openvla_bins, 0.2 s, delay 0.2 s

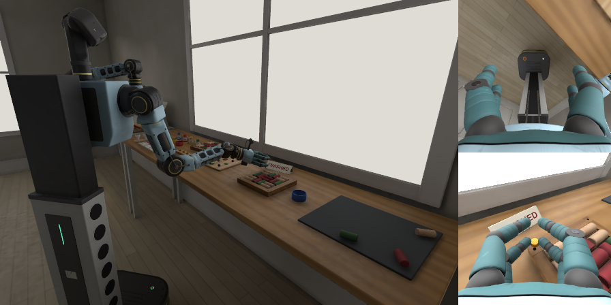R 191 43 1248, 94 25 22, 15 29 -95, 10, tips 19 -13 131, 19 13 131, -19 14 131, -19 -14 131. L -463 -206 1227, 0 96 29, 98 6 -20, 112, tips 19 66 131, 19 -66 131, -19 -66 131, -19 66 131. Base. Camera 1283, 0 -96 -29

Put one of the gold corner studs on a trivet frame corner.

128 131 129 128 128 128 22 128 128 128 128 128 128 128 128 128 128 128 128 128 128 128 128 128 128 255 128 128 128 128 128 128 128 128 128 128 128 128 128 128 128
